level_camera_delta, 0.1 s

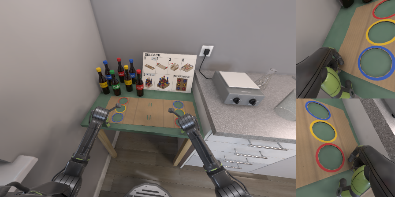R 237 626 352, -4 100 -2, 76 4 65, 30, tips 16 18 106, 15 81 108, 6 44 74, -10 40 66, -22 39 59. L -276 626 400, 4 100 -4, 65 -6 -76, 27, tips 16 -18 107, 16 -76 108, 6 -44 74, -10 -40 66, -22 -39 59. Base. Head 6 45. Camera 626, 0 71 71, 100 0 0

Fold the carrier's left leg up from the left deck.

R473507486498501502498t500500500i500495501m500500500r500500500l501500500 L476504492499501500502t500500500i499497502m500500500r500500500l500500500 B500500500
